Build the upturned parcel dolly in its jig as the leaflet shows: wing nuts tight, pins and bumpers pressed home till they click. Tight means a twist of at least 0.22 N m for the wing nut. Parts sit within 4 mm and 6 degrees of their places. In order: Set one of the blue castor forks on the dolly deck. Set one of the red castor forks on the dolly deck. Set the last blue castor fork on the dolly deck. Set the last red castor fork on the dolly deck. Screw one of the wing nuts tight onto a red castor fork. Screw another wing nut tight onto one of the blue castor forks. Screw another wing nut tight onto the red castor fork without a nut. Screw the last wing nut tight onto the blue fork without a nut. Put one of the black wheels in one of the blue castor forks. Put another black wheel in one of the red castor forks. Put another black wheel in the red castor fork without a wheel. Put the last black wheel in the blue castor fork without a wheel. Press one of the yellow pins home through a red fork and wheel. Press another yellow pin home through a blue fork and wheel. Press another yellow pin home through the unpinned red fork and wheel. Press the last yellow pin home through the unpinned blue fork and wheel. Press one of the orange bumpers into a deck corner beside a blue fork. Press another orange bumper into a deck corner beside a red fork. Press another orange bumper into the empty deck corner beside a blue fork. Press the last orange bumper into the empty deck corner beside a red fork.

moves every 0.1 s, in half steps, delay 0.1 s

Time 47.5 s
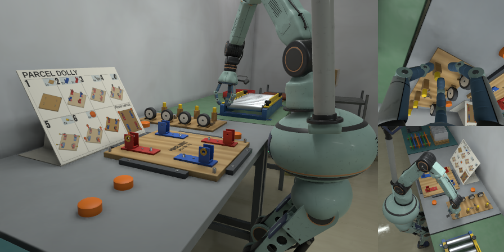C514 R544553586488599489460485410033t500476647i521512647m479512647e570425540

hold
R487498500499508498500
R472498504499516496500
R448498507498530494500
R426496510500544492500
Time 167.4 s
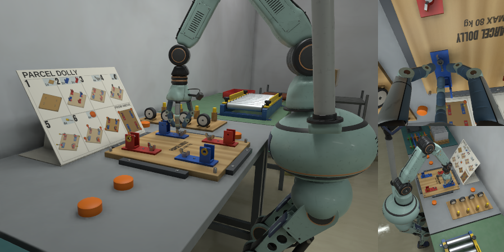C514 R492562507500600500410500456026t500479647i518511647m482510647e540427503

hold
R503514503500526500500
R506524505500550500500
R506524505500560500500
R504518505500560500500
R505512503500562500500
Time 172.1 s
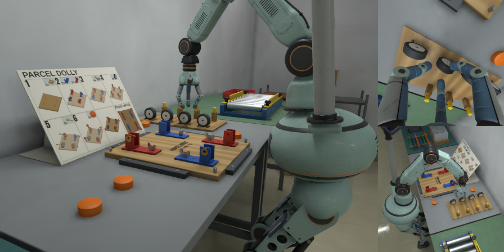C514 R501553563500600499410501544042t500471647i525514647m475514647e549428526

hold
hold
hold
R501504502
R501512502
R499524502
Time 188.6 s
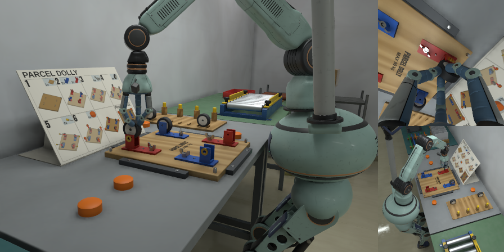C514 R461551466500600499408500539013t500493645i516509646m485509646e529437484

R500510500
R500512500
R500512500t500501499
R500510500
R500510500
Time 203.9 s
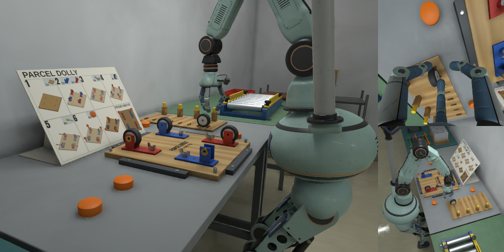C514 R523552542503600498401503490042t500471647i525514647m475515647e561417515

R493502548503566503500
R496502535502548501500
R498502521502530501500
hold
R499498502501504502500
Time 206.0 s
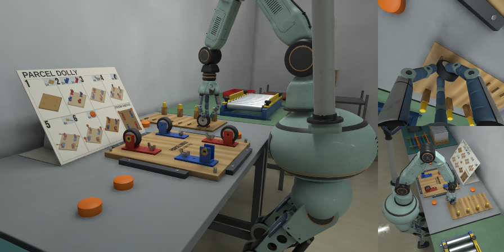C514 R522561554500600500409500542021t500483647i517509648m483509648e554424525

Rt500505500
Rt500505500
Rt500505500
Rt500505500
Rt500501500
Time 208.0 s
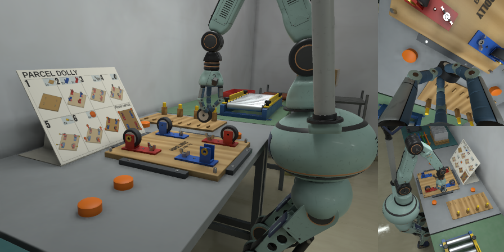C514 R522549517500600501409500542012t500494645i515508646m484509646e565413505

R496488382
R496488382t500504498
R496490380498502501500i484496492m515495493
R498490380
R498488380
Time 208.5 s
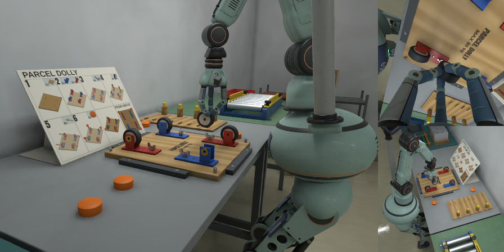C514 R521546485501600501410500544012t500494645i515508646m484509646e568411495

R496488380m516496493
R496490380
R496490380498502499500
R495492387t500503498
R496500403m516495492
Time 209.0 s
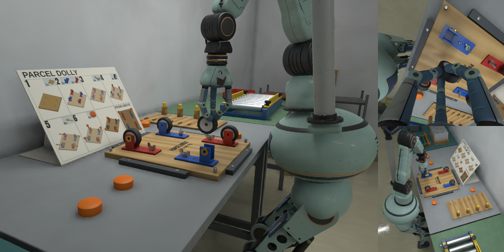C514 R520543453501600502410500545012t500494645i515508646m484509646e565412485

R497508421
R498512451t500503499
R498512473i484496492
R499506490
R499502496498500501500
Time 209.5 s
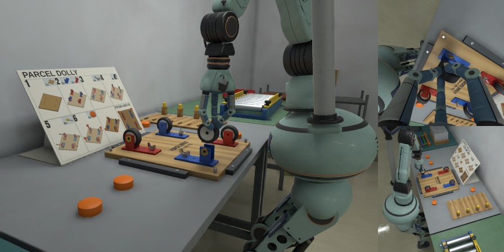C514 R520545438501600501411500545012t500494645i515508646m484509646e560415476

R500500500
Rt500502499
Rm516496492
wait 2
R500500500499502502500i484497492
R500504500
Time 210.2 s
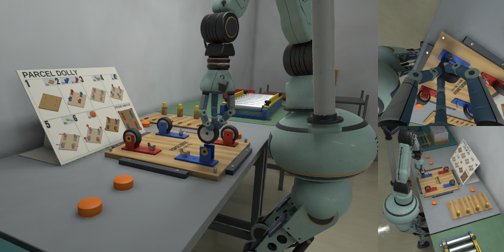C514 R520545437501600500411501545012t500494645i515508646m484509646e560415476

R500506500499502502500i483497492
R499506502496504501500t500501499
R499506502
R500510500
R500512500
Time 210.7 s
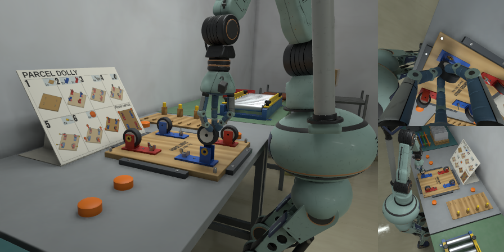C514 R520546438499600498412500547012t500494645i515509646m484509646e559415476

R500510500t500501500
R500510500
R500512500
R500510500
R500510500
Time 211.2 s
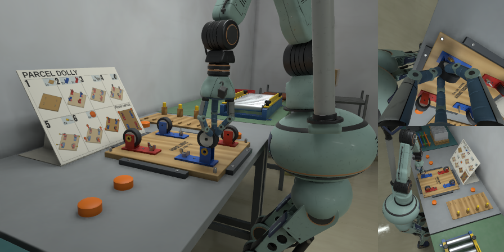C514 R520550437499600498412500547012t500494645i515509646m484509646e557417475

R500510500
R500512500
R500510500
R500510500
R500510500
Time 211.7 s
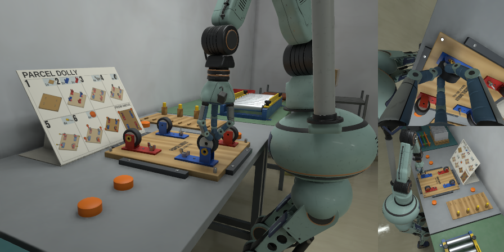C514 R520553437499600498412500547012t500494645i515509646m484509646e555418474

R500512500
R500510500
R500510500
R500510500m517497492
R500512500
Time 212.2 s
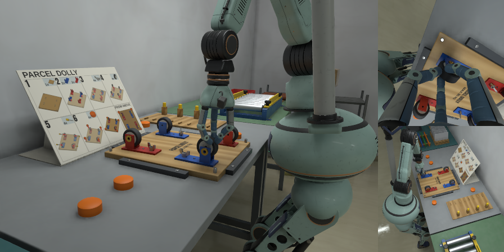C514 R520555437499600498412500547012t500494645i515509646m484509646e553420472

R500512500
R500510500
R500508500
R500498500
hold
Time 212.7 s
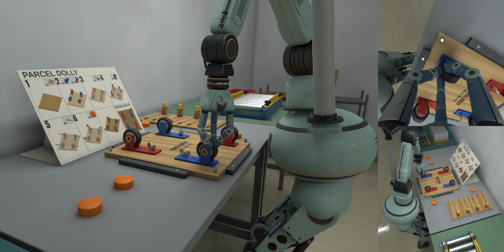C514 R520558437499600498412500547012t500494645i515508646m484509645e552421471

R500500500
hold
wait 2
Ri491498496m509498497
Rt500499500i499500500m501500500
Rt500498500i502501500m498501500
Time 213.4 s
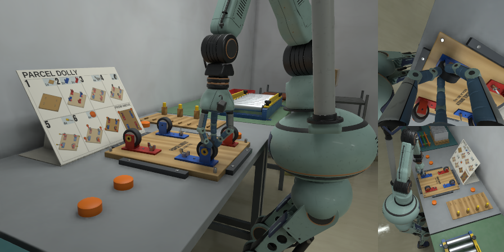C514 R520558437499600498412500547013t500494645i515509646m484509646e552421471

R500498500t500495500i503502500m496502500
R499488502t500483501i508506500m491506500
R498476507t500491501i502502500m498502500
R493468525501502502500t500490501i503502500m496502500
R487466548i499499500m501499501
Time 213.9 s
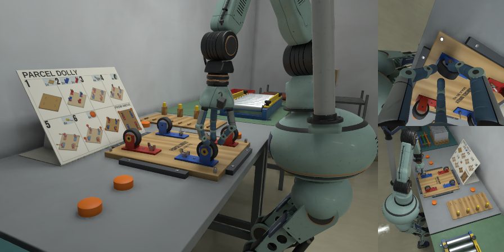C514 R519555438499600498412500547031t500481646i522513647m477513646e554419473

R479474577503500503500m502499500
R473484598504498505500t500498500m502499500
R467492614504498505500
R467500620504498505500
R466502625504500505500
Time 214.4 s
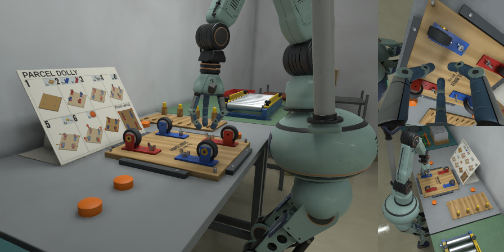C514 R513549460496600499412497547032t500477646i521512646m479512646e559415485

R466502625506500507500
R465502621506498507500
R465502621506498507500
R466502623506500507500
R466502623506500507500
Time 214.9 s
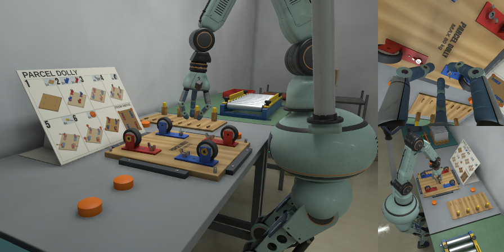C514 R504549493491600502411491545032t500476646i521512646m479512646e558415497

R466502623506500505500
R464502625506500505500
R464502623506498507500
R464502623506498507500
R464502625504500507500
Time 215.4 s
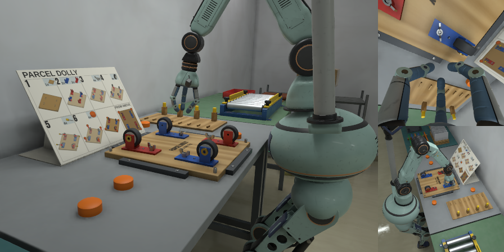C514 R494550526486599505412485544032t500476646i521512646m479512646e554419508

R466502625504500507500
R466504625506498507500
R466504623506498507500
R464502625506500505500
R464502625506500505500
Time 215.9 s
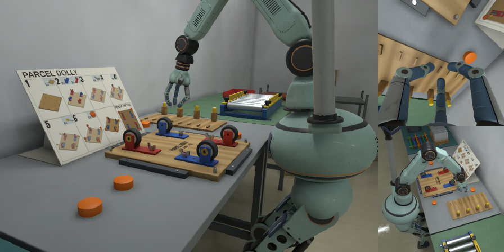C514 R485550560480598507412479543032t500476646i521512646m479512646e548427522

R466504623504500507500
R466504623504500507500
R465502621506500507500
R465502619506498507500
R468502610
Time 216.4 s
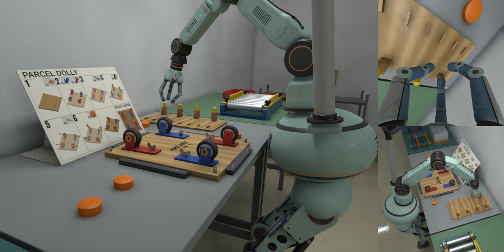C514 R475551594476596511413473542032t500476646i521512646m479512646e543441539

R474502593504500505500
R482502566504500505500
R489502539
R493500519
hold
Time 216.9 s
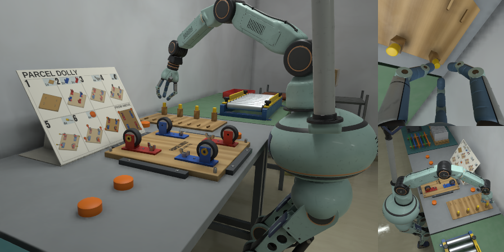C514 R469551615472595512414470540032t500476646i521512646m479512646e540455550

hold
hold
hold
R502506499
R504512501
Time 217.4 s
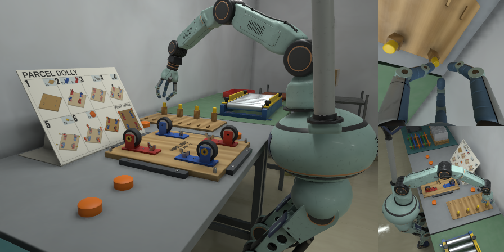C514 R468551616472595513414469540032t500476646i521512646m479512646e540456550

R504522501502502499500
R504530501t500504500i496498500m504498500
R502532501
R502526501t500504500i496498500m504498500
R500516500t500504500i496498500m504498500
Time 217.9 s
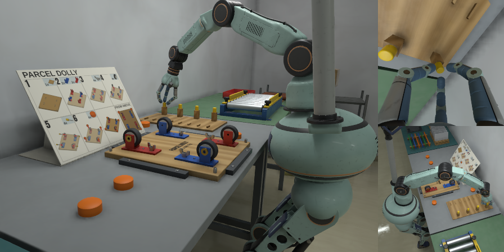C514 R469558616472595514414469541025t500480646i518510647m482511646e539458551

R499510498t500504500i496498500m504498500
Rt500504500i496498500m504498500
R500502500t500504500i496498500m504497500
Rt500499500i495497500m504497500
Rt500506497i490494495m509494495
Rt500521487i473484479m526485480
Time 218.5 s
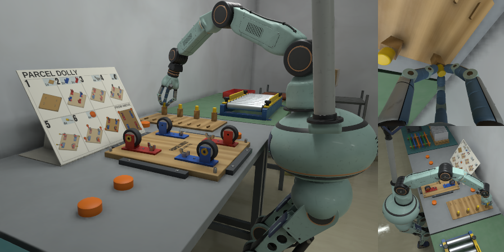C514 R469560616472595514414469541016t500484647i514508647m486508647e539459551

Rt500534476i461478460m539478461
R500498500t500535473i460478456m540478457
R500486500i460478458m540478458
R500470500t500533475
R499446498506496498500
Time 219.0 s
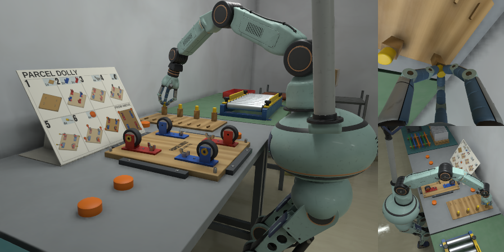C514 R469559616472595514414469541011t500487644i511506645m488507645e539459551

R496426495511492495500
R490418480521482487500
R482430461531472478500
R471454438542462467500
R463478417550454456500
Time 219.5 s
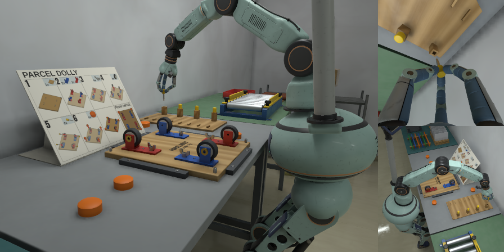C514 R468541612478594525407472524011t500487644i511506645m488507645e540447542

R461494403549450448500
R465504396547452442500
R479510396544456437500
R493516392542458429500
R510518393538462426500
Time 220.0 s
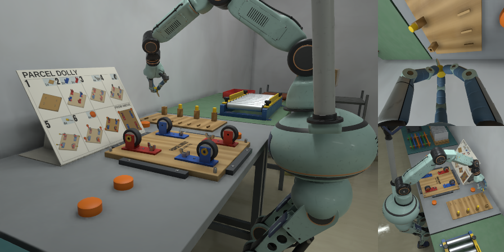C514 R460538588503579561405520478011t500487644i511506645m488507645e529445522

R521520394533466423500
R526522392530472418500
R527524394525480417500
R525520407521488423500
R523518422515492433500
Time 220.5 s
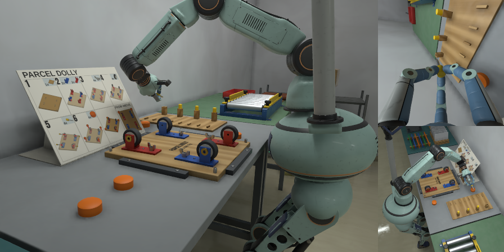C514 R466542559527545585453583471011t500487644i511506645m488507645e515458502

R516514443510496451500
R511510466505500469500
R506506486502500485500
R501502496501500496500
hold
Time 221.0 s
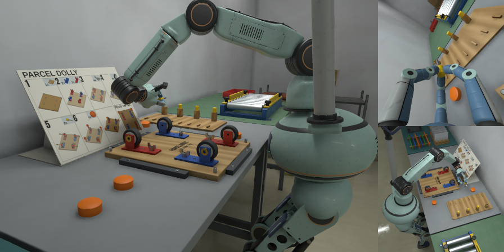C514 R470544546537524590490597478011t500487644i511506645m488507645e510470494

hold
hold
B500503500
Rt500532476i460478457m539476457 B500507500
B500512500
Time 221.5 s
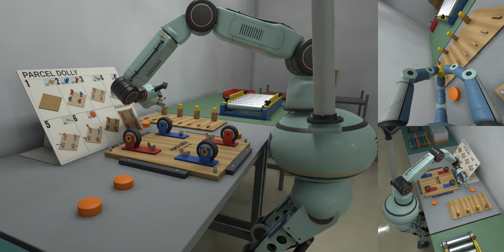C514 R470544546537524590491597478011t500487644i511506645m488507645e510470493

R499500498 B499517500
B499522501
B499526501
B500529501
B500532500
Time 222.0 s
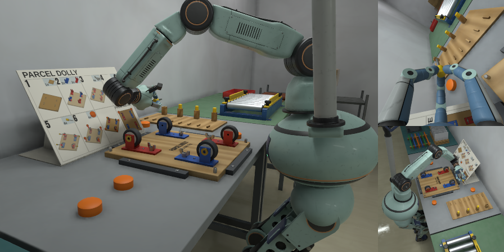C514 R465544535537524590491597478011t500487644i511506645m488507645e506470484

B499534500
B499536501
B499536501
B499537501
B499537501
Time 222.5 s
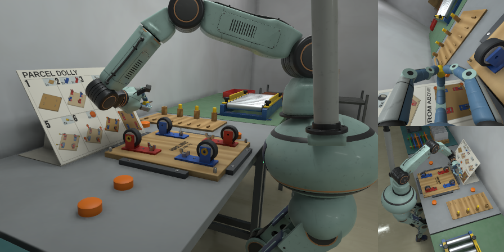C514 R457544517537524590491597478011t500487644i511506645m488507645e498470467

B499536501
B499533500
B499531500
B499528500
B499524501
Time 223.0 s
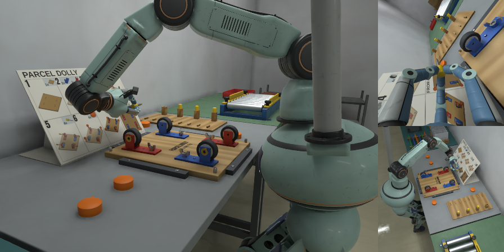C514 R450544500537524590491597478011t500487644i511506645m488507645e490470450

B500519501
B500515500
B500510500
B500505500
hold
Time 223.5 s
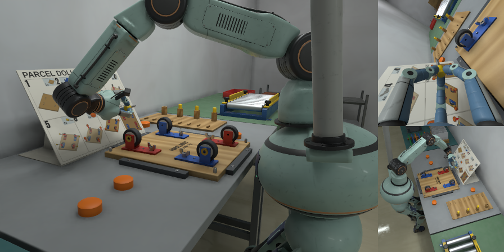C514 R446544492537524590491597478011t500487644i511506645m488507645e486470440

hold
Rt500532477i460479457m540477457
hold
hold
R500502485
